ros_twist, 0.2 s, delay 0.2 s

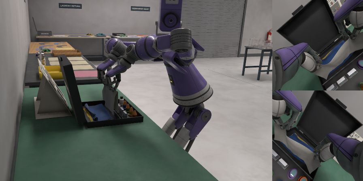R 477 -2 173, 0 0 -100, 98 21 0, 0, tips 15 37 125, 24 50 125, 4 48 125, -10 43 56. L 471 157 174, 0 0 -100, -99 14 1, 0, tips 15 -39 123, 24 -50 125, 5 -49 124, -10 -43 56. Base. Camera 842 1486 556, -34 -90 -27, -94 34 3

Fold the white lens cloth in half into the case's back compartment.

right_twist: {linear: {x: -0.004, y: -0.008, z: -0.065}, angular: {x: 0.00, y: 0.00, z: 0.06}}
right_gripper: {position: 0.000}
right_thumb: {thumb_x: 0.000, thumb_y: 0.000, thumb_z: 0.000}
right_index: {index_x: 0.000, index_y: 0.000, index_z: 0.000}
right_middle: {middle_x: 0.000, middle_y: 0.000, middle_z: 0.000}
right_ring: {ring_x: 0.000, ring_y: 0.000, ring_z: 0.000}
left_twist: {linear: {x: 0.030, y: 0.001, z: -0.048}, angular: {x: 0.00, y: 0.00, z: 0.00}}
left_gripper: {position: 0.000}
left_thumb: {thumb_x: 0.000, thumb_y: 0.000, thumb_z: 0.000}
left_index: {index_x: 0.000, index_y: 0.000, index_z: 0.000}
left_middle: {middle_x: 0.000, middle_y: 0.000, middle_z: 0.000}
left_ring: {ring_x: 0.000, ring_y: 0.000, ring_z: 0.000}
cmd_vel: {linear: {x: 0.000, y: 0.000}, angular: {z: 0.00}}
